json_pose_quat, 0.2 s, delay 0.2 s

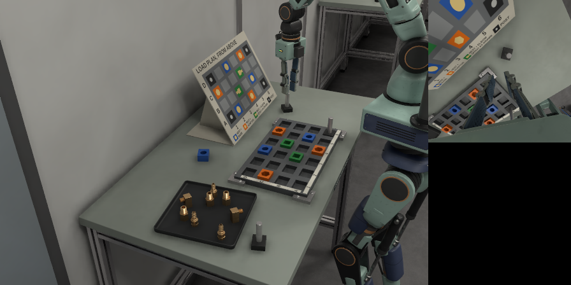R 445 40 128, -2 0 -100, -16 -99 0, 28. Base. Camera -430 1372 871, 59 -62 -53, -74 -67 -4
{"arm": {"position": [0.445, 0.040, 0.128], "rotation": [0.001, 0.997, -0.082, -0.008], "gripper": 0.028}, "base": [0.000, 0.000, 0.000]}

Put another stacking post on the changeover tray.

{"arm": {"position": [0.481, -0.005, 0.113], "rotation": [0.003, 1.000, -0.002, -0.003]}}
